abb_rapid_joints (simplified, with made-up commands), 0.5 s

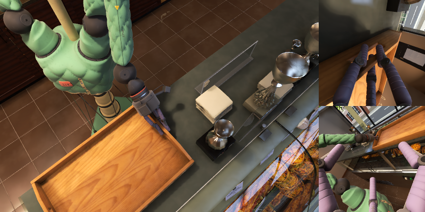R joints 14 -21 20 120 72 75 65, 385 -91 271, 29 95 -7, 95 -30 -12, 102. L joints 25 -13 33 108 -109 28 49, 481 517 44, 52 56 -64, 2 74 67, 18. Torso joints 479. Camera 758 556 799, -44 -8 -90, -9 99 -4
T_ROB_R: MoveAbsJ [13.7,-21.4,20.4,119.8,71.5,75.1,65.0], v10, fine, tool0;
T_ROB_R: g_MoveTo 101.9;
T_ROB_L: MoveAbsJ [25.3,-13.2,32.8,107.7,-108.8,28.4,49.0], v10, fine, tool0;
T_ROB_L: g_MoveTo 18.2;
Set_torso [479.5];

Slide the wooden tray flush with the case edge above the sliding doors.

T_ROB_L: MoveAbsJ [31.2,-15.1,32.9,107.1,-113.0,21.5,48.5], v80, fine, tool0;
T_ROB_L: g_MoveTo 0.0;
